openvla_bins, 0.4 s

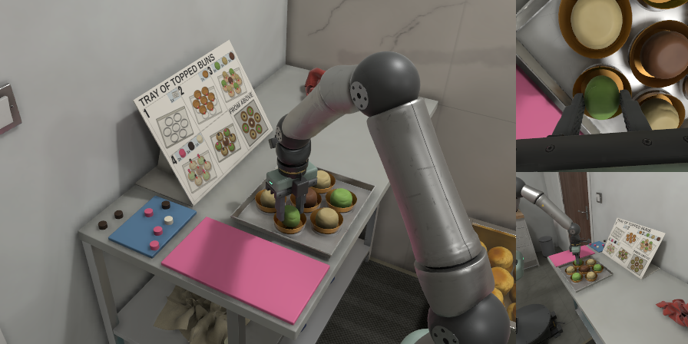R 76 93 1254, 0 81 59, 86 -30 41, 44. Base. Camera 863, 0 -81 -59

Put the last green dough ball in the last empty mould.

128 132 131 128 128 128 98 128 128 128
